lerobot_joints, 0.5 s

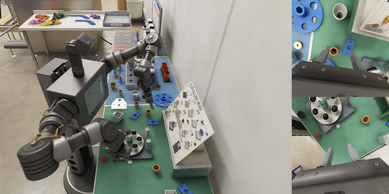R joints 136 55 -124 129 -63 27 -102, 410 -296 1018, 1 26 -97, 100 -4 0, 46. L joints 120 25 -119 137 -70 -7 37, 438 219 933, 27 10 -96, 34 -94 0, 64. Torso joints 673. Base. Camera 648 -809 1869, -19 75 -64, 96 27 3
{"right_j1.pos": 136.0, "right_j2.pos": 55.1, "right_j3.pos": -123.6, "right_j4.pos": 129.2, "right_j5.pos": -62.9, "right_j6.pos": 26.8, "right_j7.pos": -102.3, "right_grip.pos": 42, "left_j1.pos": 119.5, "left_j2.pos": 24.7, "left_j3.pos": -119.4, "left_j4.pos": 137.5, "left_j5.pos": -70.1, "left_j6.pos": -6.6, "left_j7.pos": 37.4, "left_grip.pos": 58, "t1.pos": 673.0, "forward.pos": 0.0, "left.pos": 0.0, "turn_left.pos": 0.0}

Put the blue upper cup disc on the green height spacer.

{"right_j1.pos": 136.0, "right_j2.pos": 55.0, "right_j3.pos": -123.5, "right_j4.pos": 129.2, "right_j5.pos": -62.9, "right_j6.pos": 26.9, "right_j7.pos": -102.2, "right_grip.pos": 42, "left_j1.pos": 117.5, "left_j2.pos": 49.0, "left_j3.pos": -127.2, "left_j4.pos": 135.0, "left_j5.pos": -70.9, "left_j6.pos": -22.9, "left_j7.pos": 11.0, "left_grip.pos": 58, "t1.pos": 672.3, "forward.pos": 0.0, "left.pos": 0.0, "turn_left.pos": 0.0}
